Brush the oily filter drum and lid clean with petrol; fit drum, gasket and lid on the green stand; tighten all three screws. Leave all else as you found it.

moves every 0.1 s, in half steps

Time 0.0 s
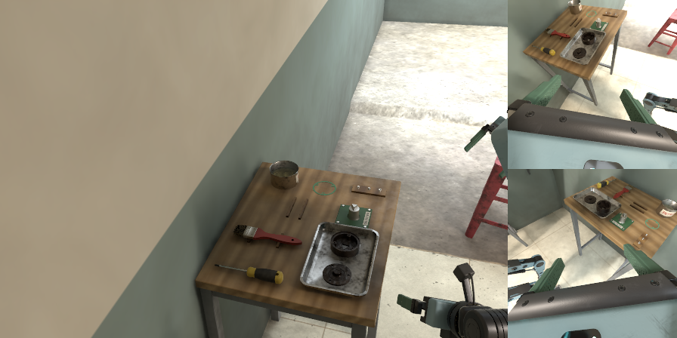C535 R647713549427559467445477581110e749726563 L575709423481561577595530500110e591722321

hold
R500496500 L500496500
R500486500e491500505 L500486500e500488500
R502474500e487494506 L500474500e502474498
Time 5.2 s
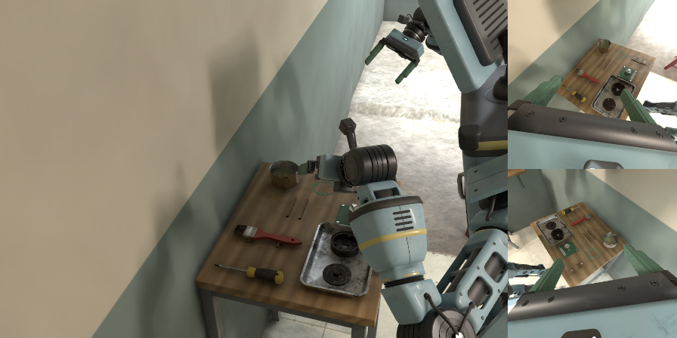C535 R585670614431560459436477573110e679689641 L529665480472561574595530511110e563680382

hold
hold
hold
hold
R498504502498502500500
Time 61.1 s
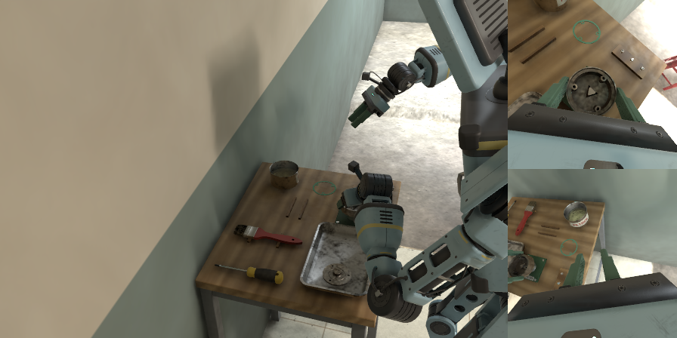C535 R567720624430571493490500599031e680667644 L560748555486576563598500522084e566732448

L500498500
hold
hold
hold
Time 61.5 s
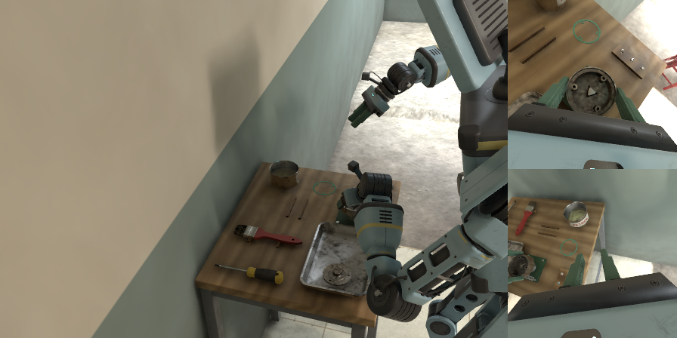C535 R567720624430571493490500599031e680667644 L560748556486576563598500522084e566732448

L500500500500500500513
hold
hold
hold
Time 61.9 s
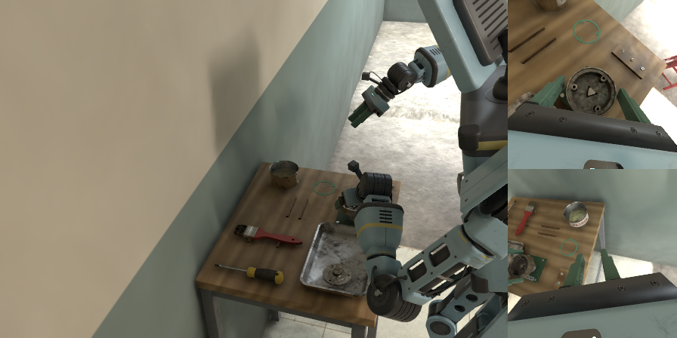C535 R567720624430571493490500599031e680667644 L560748556486576563598500522097e566732448

hold
hold
R493504491501500494505 L501482494
R486508484502500488516 L502460486500498502497
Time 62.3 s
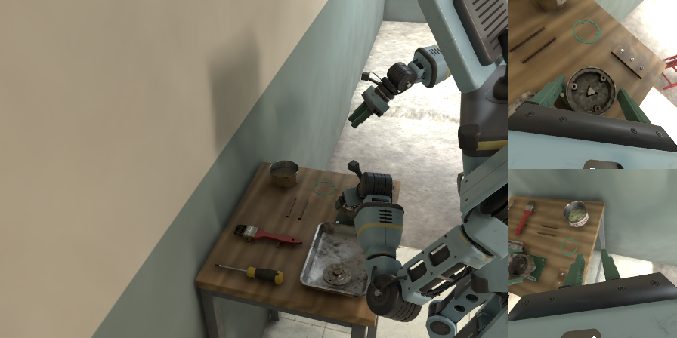C535 R567720624430571493490500599031e679667645 L560748555486576563598500522097e565732448

R477510475501502482500 L494440469
R474514468501502478510 L485434449500494500492
R471516464502502474500 L468450427502490500500
R471516466502502474510 L452472408502484500493
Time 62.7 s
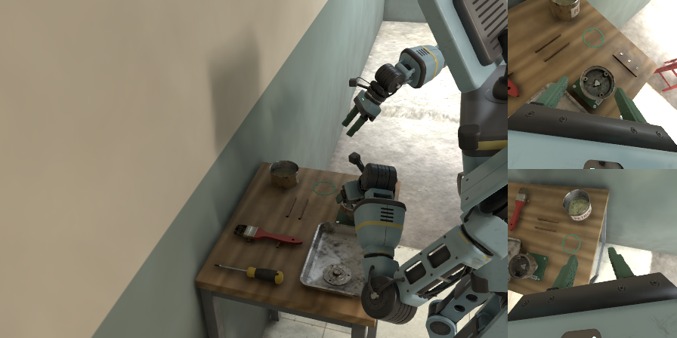C535 R561723617443582495491500600057e664667647 L557735544482576563596501526087e561729442

R471516466502502474500 L446482399502482500500
R473516466502502474509 L446482399502482500492
R473520464502502474500 L445484401502484502500
R473524466501502476506 L446484399502484502493
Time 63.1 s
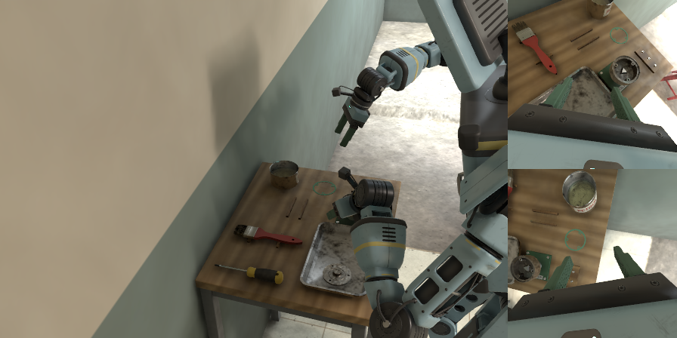C535 R555727610460592496493501600076e645667647 L545731523474575561592501539072e562725420

R473526466503500476500e419492485 L446484397502482500500
R476528468503500476503 L446482399502482500492
R478532473501502480500 L444482399502482502500
R479536475501502482500 L444484399502482502493
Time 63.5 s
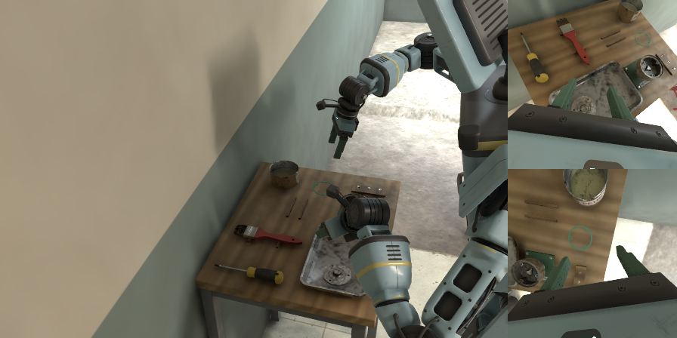C535 R550733603476597498494500600085e629666643 L533727501465573558586501550057e567715399

R481538477501500482500 L446484397502482502500
R483538477502500484500 L446484397502482502492
R485540480502502486500 L444482397502482500500
R484538482502502486500 L444482397504484501492
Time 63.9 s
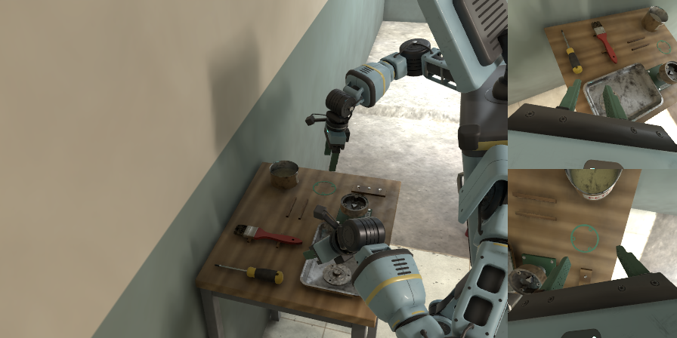C535 R546742598488599499494500600085e617669637 L521724478457572554579501561042e576699380

R484538482500500486500 L444484397504482503500
R485538480500500488500 L448484400502482502496e532358448
R486532484501502490500 L455484417502486502500e515342468
R492524489501502492500 L466486439502490502500e503352490
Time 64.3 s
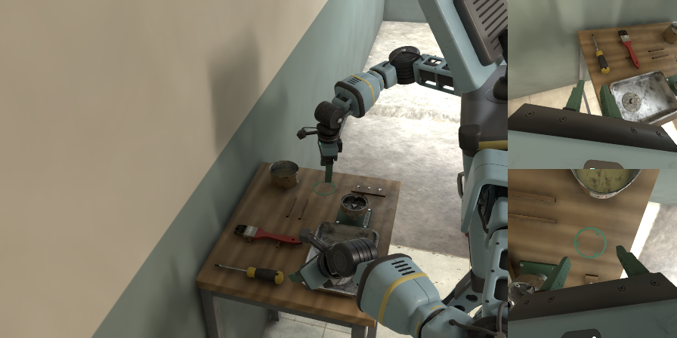C535 R543749594498600500495500600085e608673631 L510720458450571550571500570030e583670369

R497516495 L480494467500494500500e496410499
R498506500500500498500 L492496489e497464504
L498498498e500494500
hold
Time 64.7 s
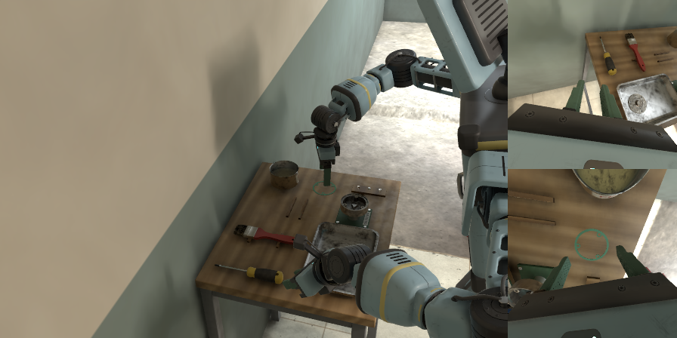C535 R542752593500600500495500600085e606674630 L508720454449571549570500572030e582658369

hold
hold
hold
hold
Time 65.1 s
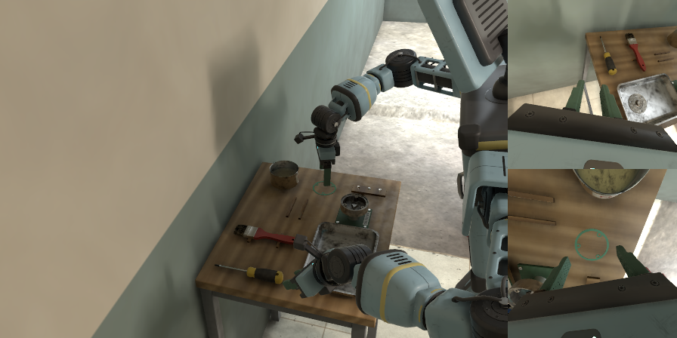C535 R542752593500600500495500600085e606674630 L508720454449571549570500572030e582659369

R500522500500498500497
R500544500
R500550500
R498538498
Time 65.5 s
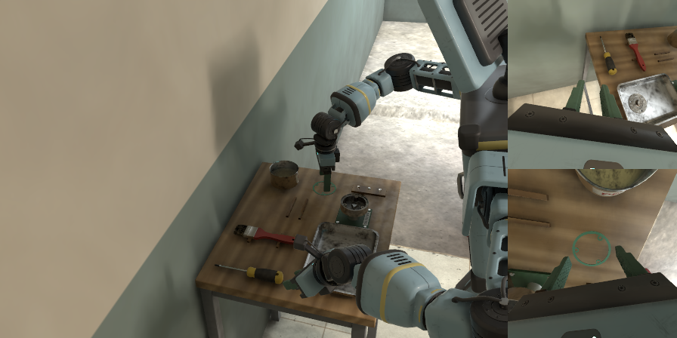C535 R542759593500600500495500600082e606677629 L508720454449571549570500572030e582659369

R500524500
R500508500500500502500
hold
hold
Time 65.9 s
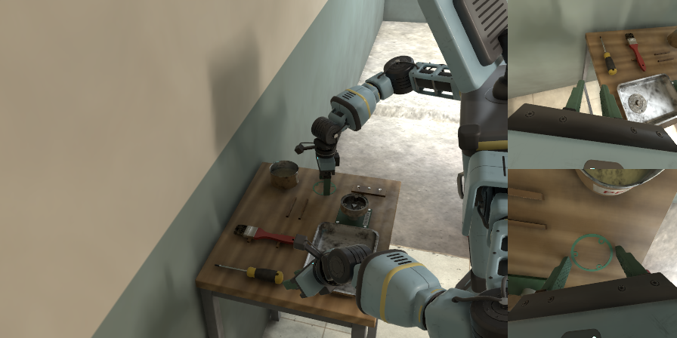C535 R542762593500600500494500600082e606679629 L508720454449571549570500572030e582659369

hold
hold
hold
R500504500
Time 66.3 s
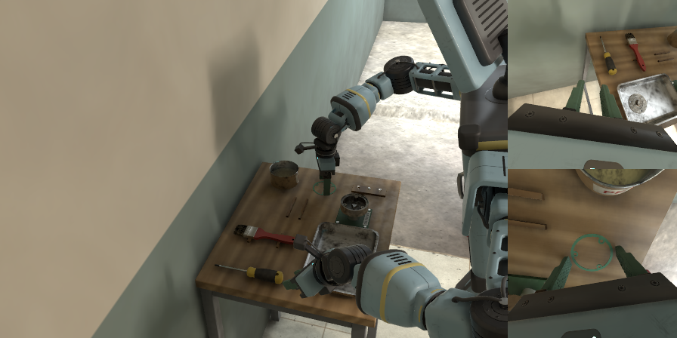C535 R542762593500600500494500600082e606679629 L508720454449571549570500572030e582659369

R500508498
R500508498
R500506500
R500506500
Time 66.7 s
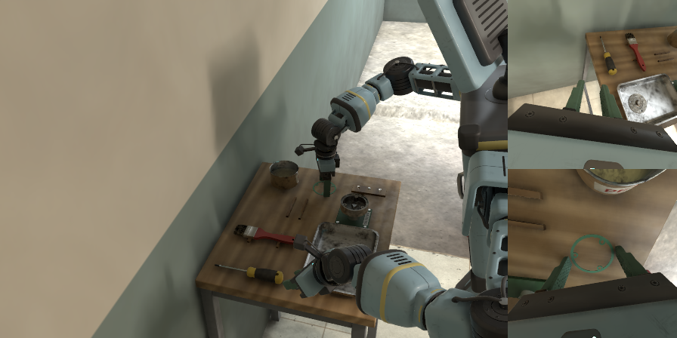C535 R542763593500600500494500600082e605680628 L508720454449571549570500572030e582659369

R500506500
hold
hold
hold
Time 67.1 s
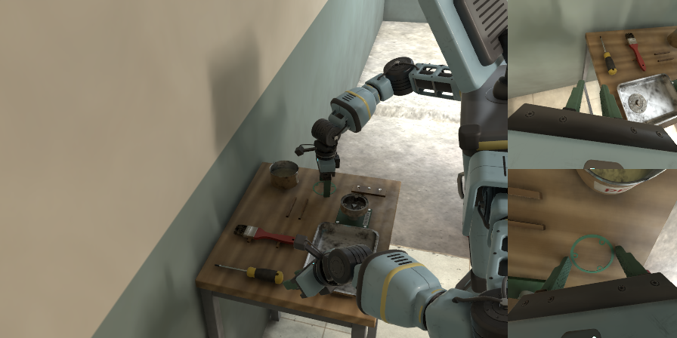C535 R542763593500600500495500600082e605680628 L508720453449571549570500572030e582659369

R500504500
hold
hold
hold
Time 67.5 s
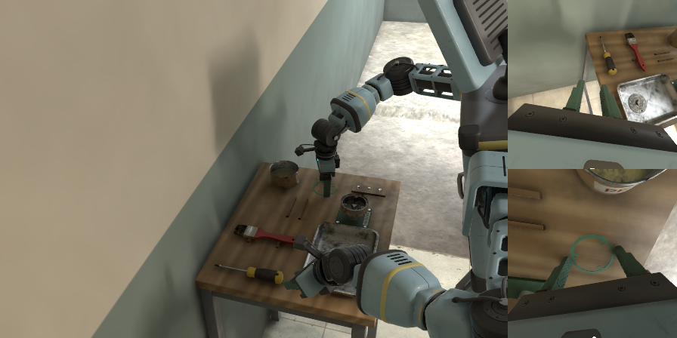C535 R542763593500600500495500600082e605680628 L508720453449571549570500572030e582659369

hold
R500504500500500500497
hold
hold
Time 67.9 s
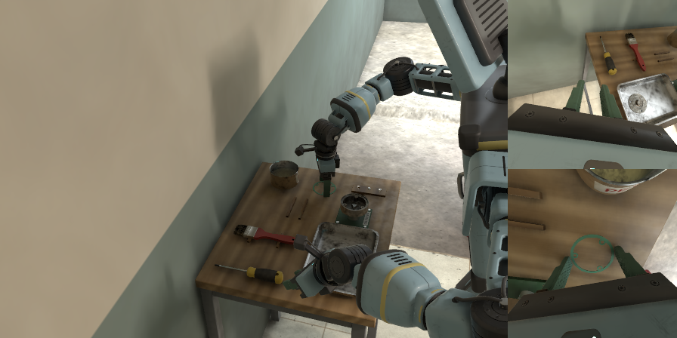C535 R542763593500600500495500600080e605680628 L508720453449571549570500572030e582659369

R500504500500500500497
hold
hold
R500504500500500500497
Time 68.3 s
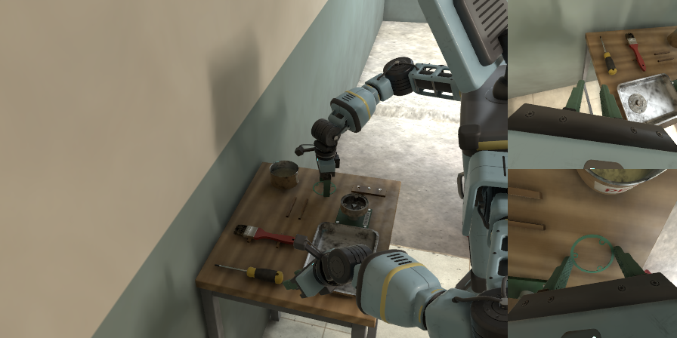C535 R542763593500600500495500600077e605680628 L508720453449571549570500572030e582659369

hold
hold
hold
hold
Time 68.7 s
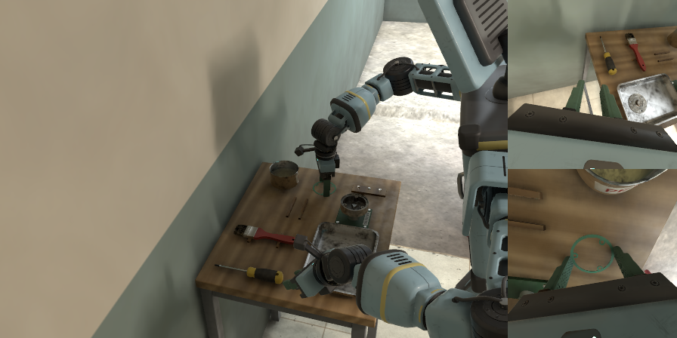C535 R542763593500600500495500600075e605680628 L508720453449571549570500572030e582659369

hold
R500500502
R500496502
R500490500e498488502
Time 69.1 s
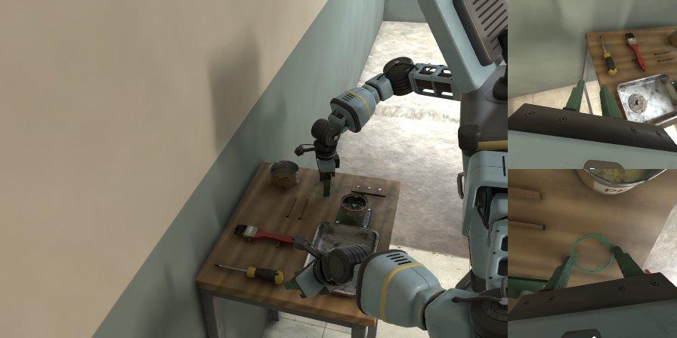C535 R542763593500600500495500600075e605680628 L508720454449571549570500572030e582659369

R500486500
R500484500
R500480500
R500480500
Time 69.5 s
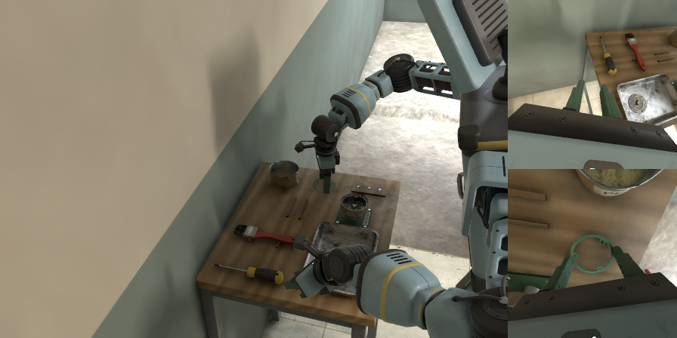C535 R542759593500600500495500600075e605677629 L508720454449571549570500572030e582658369

R502484500
R500490500
hold
hold
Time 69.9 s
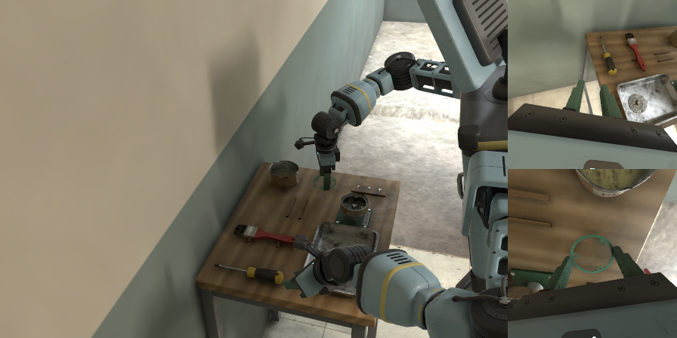C535 R542757593500600500495500600075e606676629 L508720454449571549570500572030e582658369

hold
hold
R500488500
R500474498
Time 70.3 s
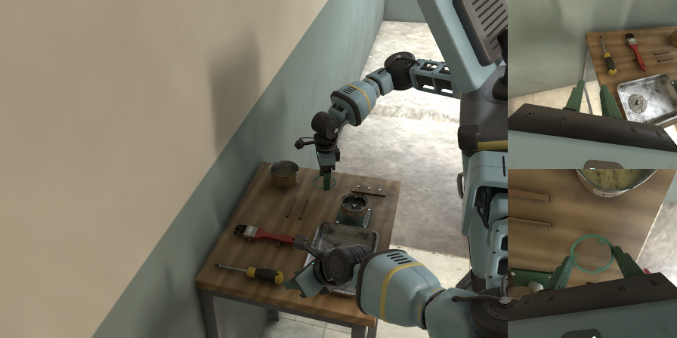C535 R542757593500600500495500600075e606676629 L508720454449571549570500572030e582658369

R503450496500498500500
R505436491500494500500
R514442472500478500500
R523462453500464498500
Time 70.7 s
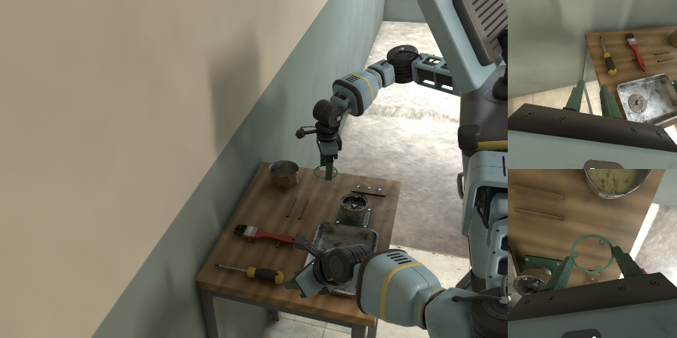C535 R544744590500600500487500599075e607670631 L508720454449571549570500572030e582658369

R526476443500458498500
R527486441500456500500
R527490441498456500500e487490490
R527490441498456500500e484488488
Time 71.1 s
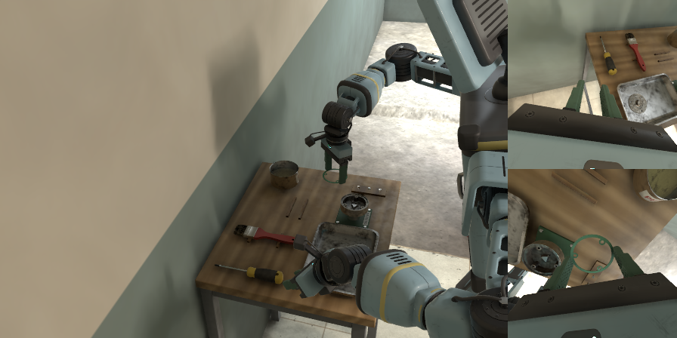C535 R549740577500600500456500590075e605668629 L508720454449571549570500572030e582658369

R526490443500456500500
R528492443500458500500
R527490441500458500500
R527494441500458500500
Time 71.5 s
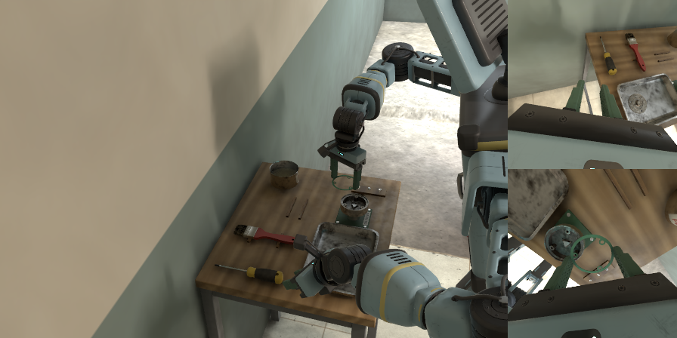C535 R555738565500600500430500571075e601667626 L508720454449571549570500572030e582658369

R527508441500466498500
R524522447500476498500
R518526460500488500500
R512522475
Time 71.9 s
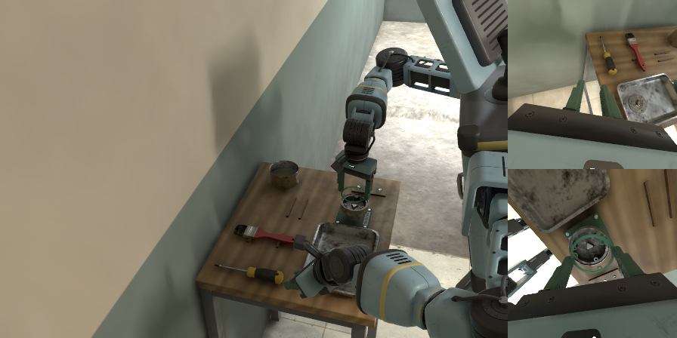C535 R560741554500600500417500556075e595669621 L508720453449571549570500572030e582658369

R506514487
R503506494
hold
hold
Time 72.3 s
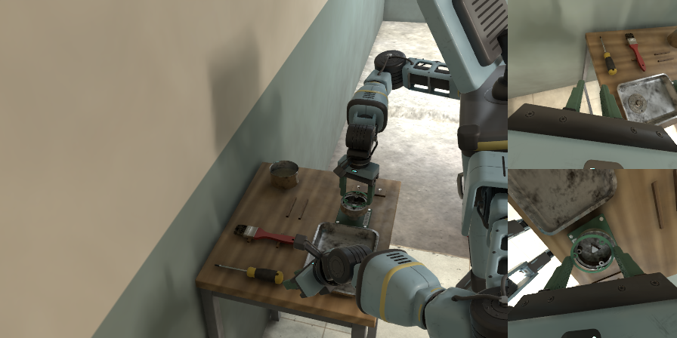C535 R561743552500600500417500556075e595670620 L508720454449571549570500572030e582658369

hold
hold
hold
R497508504498498502500
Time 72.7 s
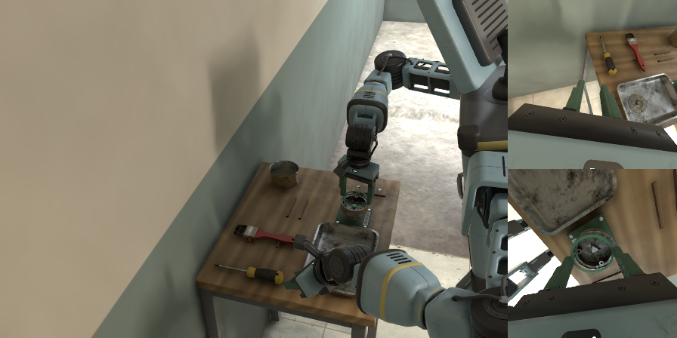C535 R561743552500600500417500557075e595670620 L508720454449571549570500572030e582658369

R495514507
R497512506
R498506502498500502500
hold
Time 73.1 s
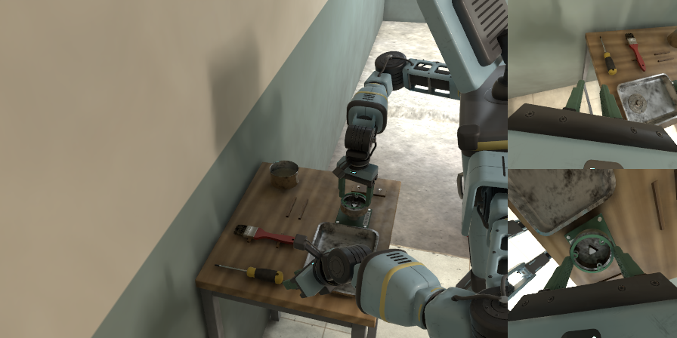C535 R560745553499600499417500556075e596671621 L508720454449571549570500572030e582658369

hold
hold
hold
hold
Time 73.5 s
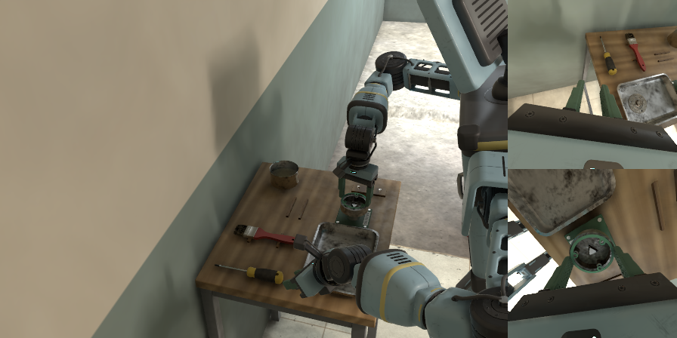C535 R560746553499600498417500556075e596672621 L508720454449571549570500572030e582658369

R500504500502498500500
R500508498
hold
hold
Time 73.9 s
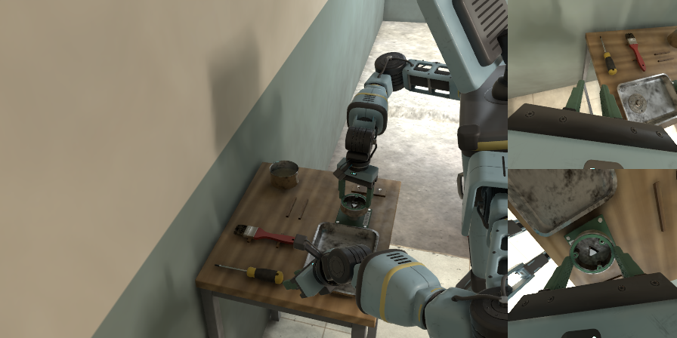C535 R560747553499600499417500555075e595672620 L508720453449571549570500572030e582658369

hold
R500504500
hold
hold
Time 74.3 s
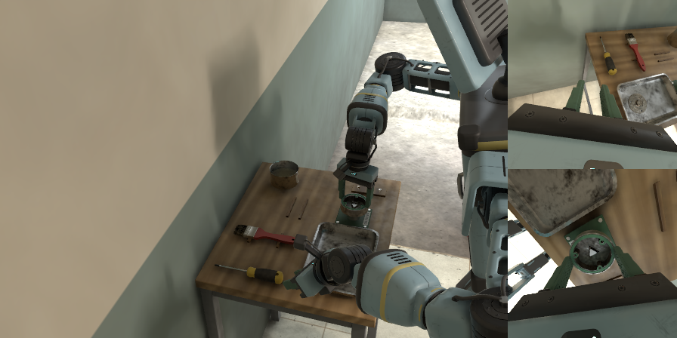C535 R560747553499600499417500555075e595672620 L508720454449571549570500572030e582658369

R500504502
hold
hold
hold
